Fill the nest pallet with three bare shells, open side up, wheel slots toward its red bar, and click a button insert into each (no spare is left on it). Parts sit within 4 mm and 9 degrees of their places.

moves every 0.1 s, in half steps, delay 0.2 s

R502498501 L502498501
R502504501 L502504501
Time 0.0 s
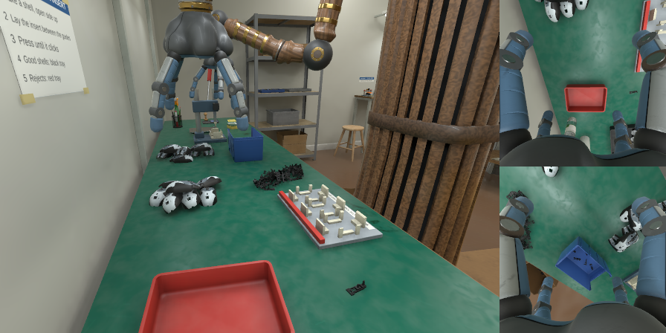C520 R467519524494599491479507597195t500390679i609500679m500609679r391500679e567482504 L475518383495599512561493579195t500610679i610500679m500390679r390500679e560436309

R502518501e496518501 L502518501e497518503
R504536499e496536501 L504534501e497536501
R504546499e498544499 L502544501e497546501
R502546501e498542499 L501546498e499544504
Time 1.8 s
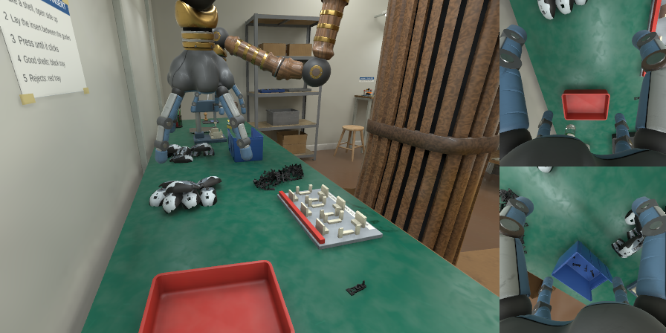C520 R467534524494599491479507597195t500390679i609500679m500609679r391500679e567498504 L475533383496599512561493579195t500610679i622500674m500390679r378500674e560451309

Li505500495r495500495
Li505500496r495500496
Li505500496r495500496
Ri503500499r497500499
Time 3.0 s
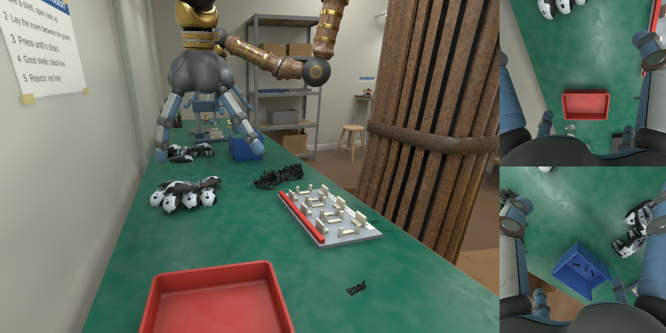C520 R467534524494599491479507597195t500390679i640500663m500609679r360500663e567498504 L475533383496599512561493579195t500610679i646500657m500390679r354500657e560451309

R501502492501500504500t500506500m500494500
R500506481501500509500t500512500m500489500
R498510468501502515500t500511500m500489500
R496514456503504522500t500509500m500489500
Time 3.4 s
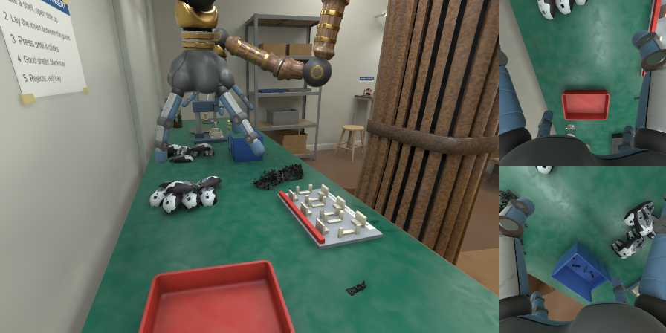C520 R467535522492599492479506597191t500394679i646500658m500605679r354500658e568498504 L475533383496599512561493579195t500610679i646500657m500390679r354500657e560451309

R494520441504502525500t500506500m500489500
R492524430503502528500t500505500m500489500
R490528423501504530500t500505500m500489500
R489530418501504530500t500507500m500489500
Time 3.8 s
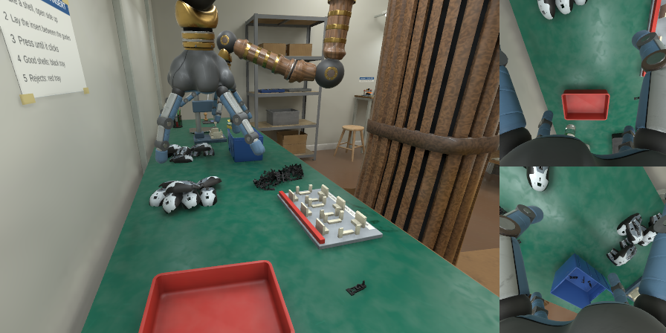C520 R465538511477597495480500598164t500407679i646500658m500591679r354500658e578499501 L475533383496599512561493579195t500610679i646500657m500390679r354500657e560451309

R488530416498502525500t500508500m500489500
R488530416497502520500t500508500m500489500
R487532418495500515500t500508500m500489500
R485530419492500510500t500508500m500489500
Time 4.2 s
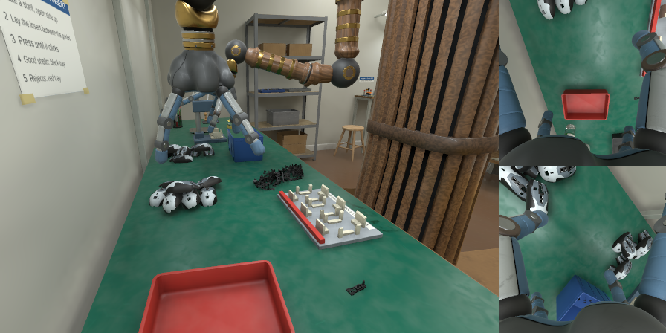C520 R461545493459591496483497599142t500415679i646500658m500577679r354500658e592499499 L475533383495599513561493579195t500610679i646500657m500390679r354500657e560451309

R485530417490500505500t500508500m500488500
R485530417489500501500t500508500m500488500
R485528419490500499500t500508500m500488500
R484528421492500499500t500511500m500487500
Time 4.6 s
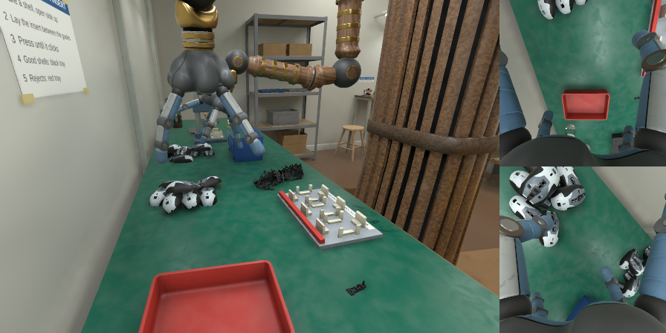C520 R457552475454588491484501599118t500426679i646500658m500564679r354500658e593499499 L475533383495599513561493579195t500610679i646500657m500390679r354500657e560451309

R484528421492498499500t500512500m500488500
R487528420490498499500t500512500m500494500
R486530422491500497500t500513500m500495500
R487534426492500497500t500513500
